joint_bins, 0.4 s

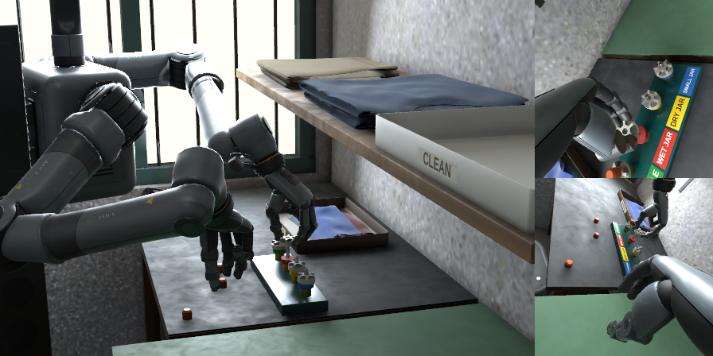R joints -55 21 67 121 -83 98 105, 137 -467 135, -1 -2 -100, 82 58 -2, 46, tips 16 16 124, 26 78 124, 6 78 124, -13 40 66. L joints 98 10 -94 100 61 -56 71, 392 -264 98, -5 12 -99, -62 77 13, 21, tips 17 -28 123, 25 -65 124, 6 -65 124, -14 -42 56. Torso joints 560. Base. Camera -443 -1588 633, 49 83 -26, 86 -51 -1

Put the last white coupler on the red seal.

128 128 128 128 128 128 128 121 128 128 128 128 128 128 128 128 128 128 128 128 127 127 128 127 127 128 128 15 128 128 128 128 128 128 128 128 128 128 128 128 128 128 128 128
